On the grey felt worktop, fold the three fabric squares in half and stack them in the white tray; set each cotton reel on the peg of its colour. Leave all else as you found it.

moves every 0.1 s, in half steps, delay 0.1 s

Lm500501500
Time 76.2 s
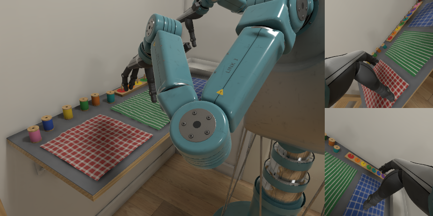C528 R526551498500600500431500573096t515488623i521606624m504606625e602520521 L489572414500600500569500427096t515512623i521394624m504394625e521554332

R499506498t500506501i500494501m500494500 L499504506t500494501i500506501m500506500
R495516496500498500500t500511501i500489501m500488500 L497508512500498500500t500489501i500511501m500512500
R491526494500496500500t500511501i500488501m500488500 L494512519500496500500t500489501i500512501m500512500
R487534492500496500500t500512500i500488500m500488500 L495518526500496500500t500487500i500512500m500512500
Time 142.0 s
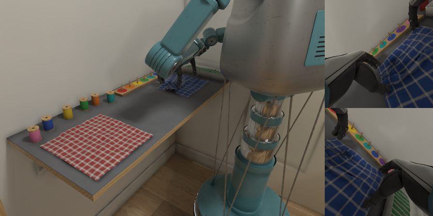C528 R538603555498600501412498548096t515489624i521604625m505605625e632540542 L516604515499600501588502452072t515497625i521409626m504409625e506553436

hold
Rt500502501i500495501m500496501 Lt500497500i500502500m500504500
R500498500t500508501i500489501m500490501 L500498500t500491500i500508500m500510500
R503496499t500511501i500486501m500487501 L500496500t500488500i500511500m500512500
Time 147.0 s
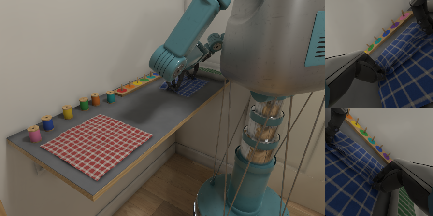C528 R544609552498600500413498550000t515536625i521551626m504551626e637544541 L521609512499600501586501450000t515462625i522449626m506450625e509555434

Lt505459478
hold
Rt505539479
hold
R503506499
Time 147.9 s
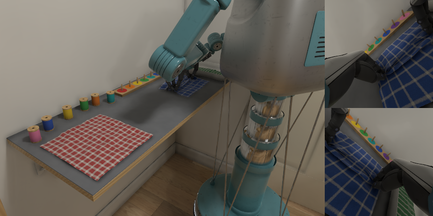C528 R545608552499600500413499550000t515538625i521551626m504551627e638544542 L521608512499600500586501450000t515462625i522449626m506450625e509555434

R500482500 L500482500
R500480500 L500480500
R500476500 L500478500e491492504
R502474501 L500474500e490492505
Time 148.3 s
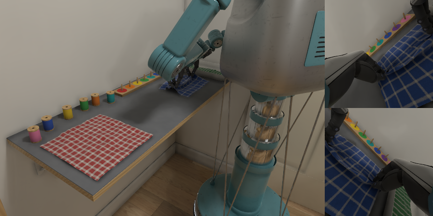C528 R545604552499600500413499550000t515538625i521551626m504551627e638543543 L521604512499600500586501450000t515462625i522449626m506450625e508554434

R500472500 L500472500
R500474500 L500474500
R499484502 L500482500
hold
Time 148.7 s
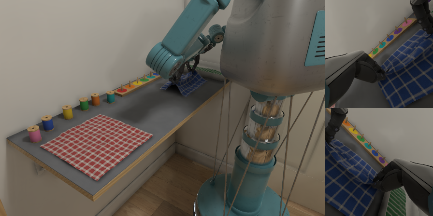C528 R545599552499600500413499550000t515538625i521551626m504551627e639541544 L521599512499600500586501449000t515461625i522449626m506450625e506553435

hold
hold
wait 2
Re505526477
Re504546458
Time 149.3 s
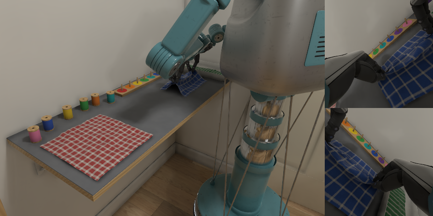C528 R544598552499600500413499550000t515538625i521551626m504551627e639541545 L521598512499600500586501450000t515461625i522449626m506450625e506553435

R501500498e502548450
Re499542448
Re494538445
Re490534443
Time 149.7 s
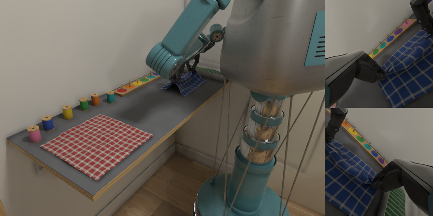C528 R544598552499600500413499550000t515538625i521551626m504551627e639552532 L521598512499600500586501450000t515461625i522449626m506450625e506553435

Re487530443
Re490520459
hold
hold
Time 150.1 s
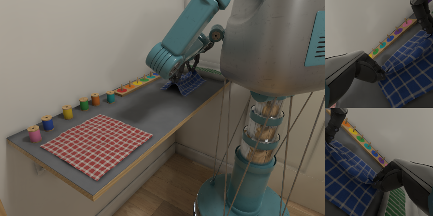C528 R545598552499600500413499550000t515538625i521551626m504551627e637557523 L521598512499600500586501450000t515461625i522449626m506450625e506553435

R500500500
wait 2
R500494500 L500494500
R500486500e503494511 L500486500
R500478500500502500500e503490518 L499478502
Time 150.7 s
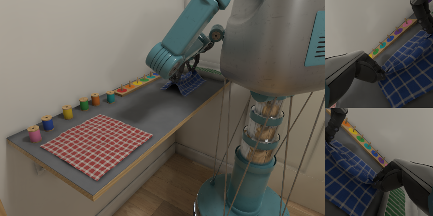C528 R545597552499600500413499550000t515538625i521551626m504551627e637556524 L521597512499600500586501450000t515461625i522449626m506450625e506553435

R502474501e504490521 L499474502
R502470501500502500500e504488524 L499470502500502500500
R502466501500504500500e504484528 L498466503500504500500
R503462502500506500500e504480533 L497462505500506500500
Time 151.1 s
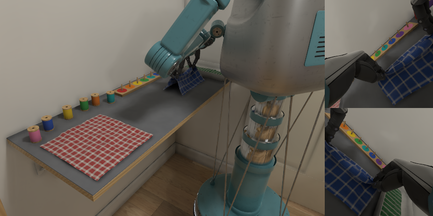C528 R545592552499600500414499551000t515538625i521551626m504551627e638554528 L521592512499600500586501449000t515461625i522449626m506450625e505553436

R506460501500506500500e505480531 L497460510500508500500
R508460502500510500500e501486522 L494460513500510500500
R510460503498512499500 L492460514500512500500
R511460504498514499500 L491462515500514500500
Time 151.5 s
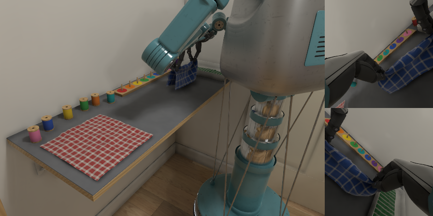C528 R546583552499600501418499557000t515538625i521551626m504551627e638550534 L520583514499600501582501443000t515461625i522449626m506450625e501550440

R512462503500516500500 L490462520500516500500
R512468503500518500500 L492466521500518500500
R512472503500518500500 L492470521500518500500
R510476503500516500500e495494504 L491476518500516500500
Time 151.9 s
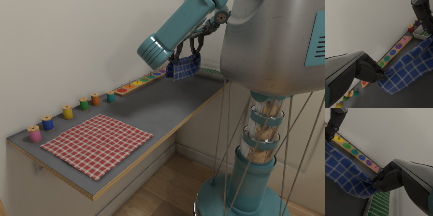C528 R549575553499600500425499566000t515538625i521551626m504551627e637550534 L518575518499600501575502433000t515461625i522449626m506450625e497547443

R508482502500512500500e497490510 L492482516500512500500
R504490500501508498500e499492509 L497490510500506500500
hold
R500498500 L500500500
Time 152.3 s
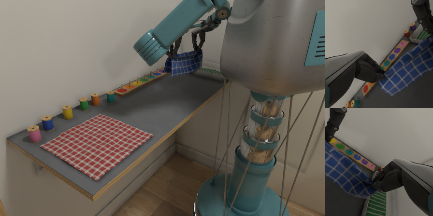C528 R550572554499600501431499572000t515538625i521551626m504551627e637548536 L517572521499600501569501428000t515461625i522449626m506450625e496545444

hold
hold
hold
hold
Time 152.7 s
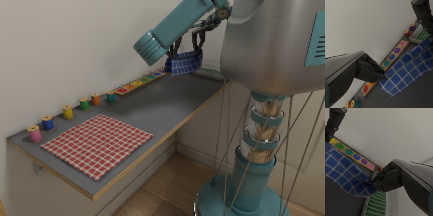C528 R550572554499600501431499572000t515538625i521551626m504551627e637548536 L517572521499600501569501428000t515461625i522449626m506450625e496545444

hold
hold
hold
hold
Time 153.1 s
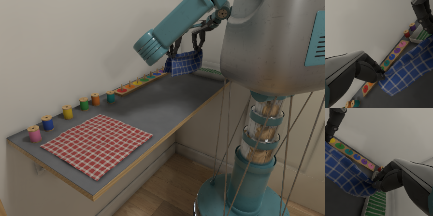C528 R550572554499600501431499572000t515538625i521551626m504551627e637548536 L517572521499600501569501428000t515461625i522449626m506450625e496545444

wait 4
Re494514480
Re486528454
R498500499e481532439
Re478528435
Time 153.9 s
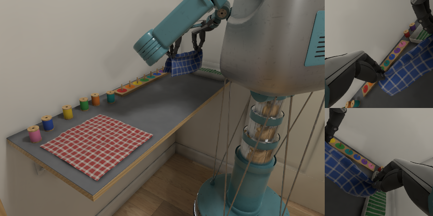C528 R550572554499600501431499572000t515538625i521551626m504551627e636551531 L517572521499600501569501428000t515461625i522449626m506450625e496546444

Re477522437
hold
hold
hold
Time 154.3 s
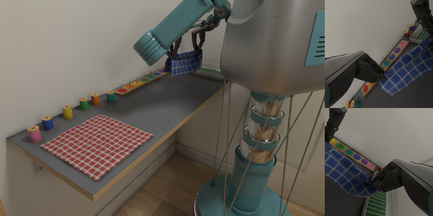C528 R550572554499600501431499572000t515538625i521551626m504551627e631556520 L517572521499600501569502428000t515461625i522449626m506450625e496545444

hold
hold
R508500502502502501500 L504498509500506500500
R516498508502506501500 L505498519503510499500
R521498512503510499500e516502512 L507498527503512499500
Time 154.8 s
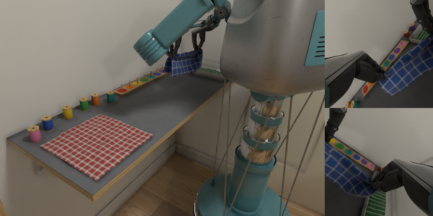C528 R551572554499600501431498573000t515538625i521551626m504551627e632556520 L517572522499600501568501427000t515461625i522449626m506450625e496545445

R524498514503512499500e521500520 L507498530504512500500
R527498517504514500500e523498523 L511498537504514500500
R529500518505514499500e526498527 L511498539504516500500
R531498519505516499500e526496530 L514498543504520500500
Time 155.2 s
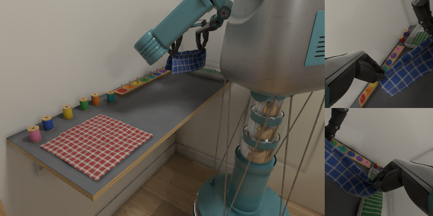C528 R557571557499600505439496579000t515538625i521551626m504551627e638556525 L519571530499600504560504420000t514461625i522450626m506450625e496546450

R535498519505518499500e528494526 L515498549507522500500
R537498520505520499500e526498516 L516498554507522500500
R537500520505520499500 L518500555507522500500
R537502520507520500500 L520500559507524500500
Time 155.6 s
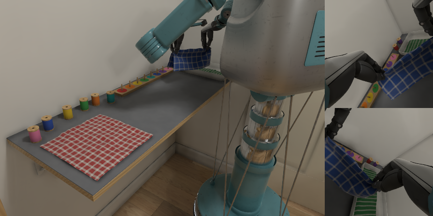C528 R564571561501600508449493586000t515538625i521551626m504551627e642555528 L522571539500600508548507413000t514461625i522450626m506450625e497546454

R537500520507520500500 L521500557507524500500
R523500512504514500500 L513500536506516501500
L504498512503506499500
R500500500
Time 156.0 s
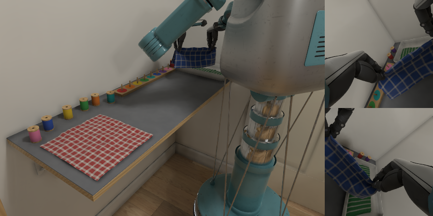C528 R571571565502599513461489591000t515538625i521551626m504551627e645557528 L526571551501599513533511406000t514461625i522450626m506450625e498547461

L498500499
hold
hold
hold
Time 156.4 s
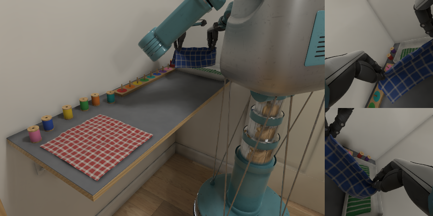C528 R571571565502599513461489591000t515538625i521551626m504551627e645557528 L526571551502599513533511406000t514461625i522450626m506450625e498547460

hold
R516500508503510499500 L511500528504512500500
R534502518505520499500 L521502557507524500500
R539504521507524500500 L528502570507528500500
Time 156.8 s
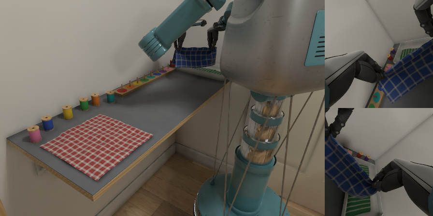C528 R572571566503599513464489592000t515538625i521551626m504551627e646557528 L527571553502599514530513405000t514461625i522450626m506450625e498547461

R539504521509526501500 L530504570509528501500
R537504520510526499500 L531504568509530501500
R533504520508526498500 L531504568509530501500e509488547
R530506520507524500500 L530504570509528501500
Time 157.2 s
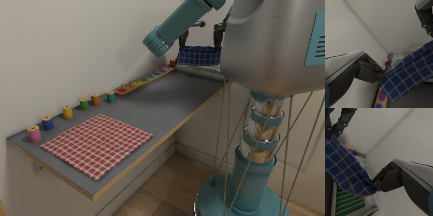C528 R581572571506598519482483597000t515538625i521551626m504551627e649558526 L533572568505598519509518402000t514461625i522450626m506450625e501546472

R531506519507524500500e508500502 L531506568509528501500
R529506518508524498500 L533506565509528501500
R523506516508522498500 L530506558507524500500
R514504508 L519504535505514499500
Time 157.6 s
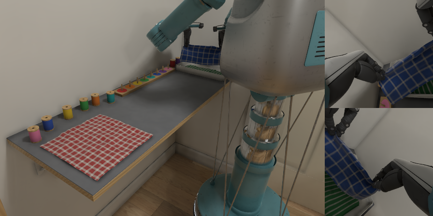C528 R587573575510597523499477597000t515538625i521551626m504551627e650559527 L541573583509597523488524404000t514461625i522450626m506450625e505543483

R505502503502504501500
L500500500
hold
hold
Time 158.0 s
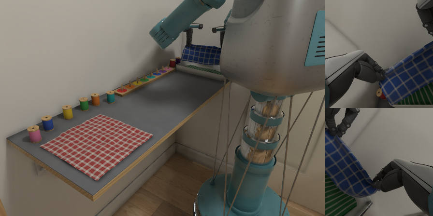C528 R589573576511596524505475597000t515538625i521551626m504551627e650559526 L543573588511596525482526405000t514461625i522450626m506450625e507542486

hold
hold
hold
R509502505503508499500 L513504524502512501500
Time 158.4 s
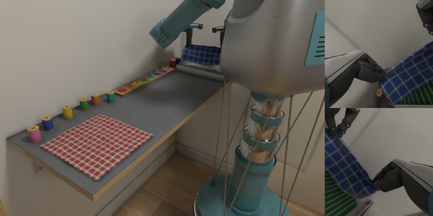C528 R589573576511596524505475597000t515538625i521551626m504551627e650559526 L543573588511596525482526405000t514461625i522450626m506450625e507542486

R516506512505518499500 L528506547504522500500
R520510517505520499500 L531506554507522500500
R517508515504518500500 L529508548507520500500
R514506511504516500500 L528506543506520501500
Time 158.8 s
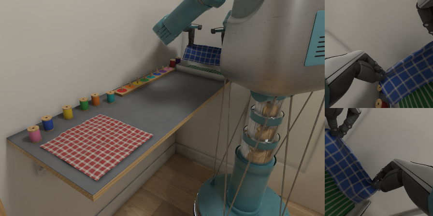C528 R592575578514596526514472595000t515538625i521551626m504551627e649559526 L548574596514596526471529409000t514461625i522450626m506450625e510539493

R513506510505516499500 L525506541506518501500
R510508511505514499500 L522506537504516500500
R508506510504512500500 L521506531504514500500
R509506508503510499500 L518504525504512500500
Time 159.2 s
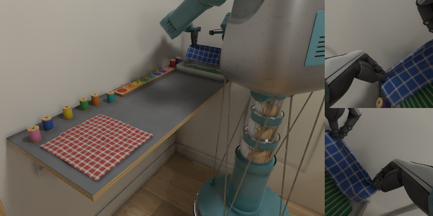C528 R595576581518595528525469591000t515538625i521551626m504550627e648559525 L553576604517595527459532415000t514461625i522450626m506450625e517535502

R508504507503508499500 L514504520503510499500
L508502514
L502500504502502501500
R500500500 L500500500
